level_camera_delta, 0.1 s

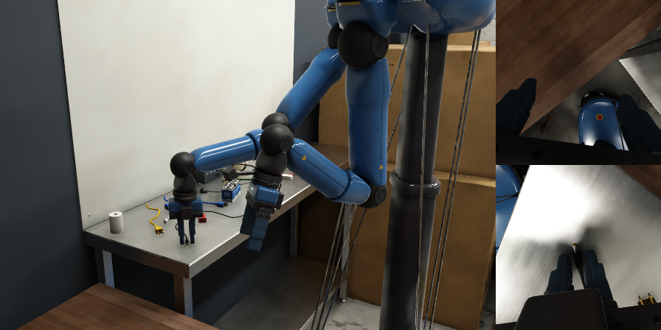R -178 593 1252, 0 100 0, -99 0 -17, 19. L 5 454 970, -26 95 -14, -16 10 98, 94. Base. Camera 606, 0 28 96, 100 0 0

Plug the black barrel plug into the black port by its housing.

R500502500500500500500 L500500500 B500500500
